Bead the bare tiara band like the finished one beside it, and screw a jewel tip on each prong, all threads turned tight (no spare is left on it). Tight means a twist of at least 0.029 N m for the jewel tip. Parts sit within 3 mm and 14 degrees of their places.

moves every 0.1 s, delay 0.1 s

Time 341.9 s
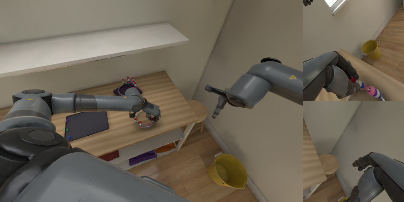C551 R574606330500600500561499579096t517487622i529606623m506607625r482607621e621547246 L499659346499600501400499508006t516464624i525441624m506443625r486457556e403577311

L499503502499548500500
L500502502499550501500
L500502501499544501500
L500502501499535501500
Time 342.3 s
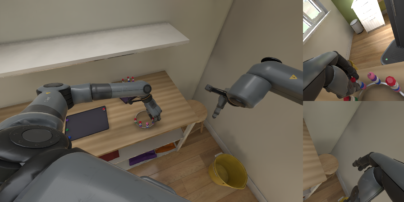C551 R574606330500600500561499579096t517487622i529606623m506607625r482607621e621546246 L499658345500600500430500572006t516464624i525441625m506442625r486457556e417579320

L500502501500521501500
L500502500
hold
hold
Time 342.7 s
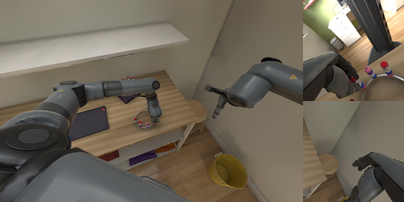C551 R574606330500600500561500579096t517487622i529606623m506607625r482607621e621546246 L499658345500600500458500591006t516464624i525441625m506442625r486457556e425580323

Lt501492498i500505499m500503499
L500501500t500497499i500502499m500501499
Lt500501500i500499500m500499500
L500501500500498500500t500501500m500498500
L500502499500485500500t500502500i500498500m500498500
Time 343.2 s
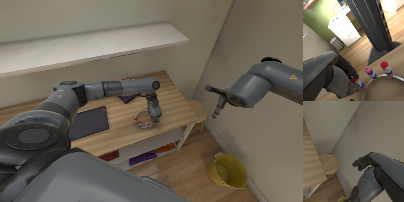C551 R574606330500600500561500579096t517487622i529606623m506607625r482607621e621546246 L499658345500600500458500591008t516465624i525441624m506442625r486457556e425580323

L501502499500470500500t500502500i500497500m500497500e477496491
L500501499500458500500t500506500i501494500m500494500r500501502
L499499500500450500500t501506499i501494500m500495500r500501505
L499499500501450499500t501504499i500497500r500501505
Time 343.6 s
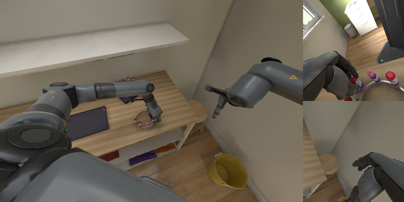C551 R574606330500600500561500579096t517487622i529606623m506607625r482607621e621546245 L500659345499600500425499566015t516468624i525437625m506438625r486457556e416579319

L499499499501453499500t501501500r500501505
L500499498500456499500i500501500r500501505e475507475
L502499499500459499500i500501500r500501505
L501499499501460499500
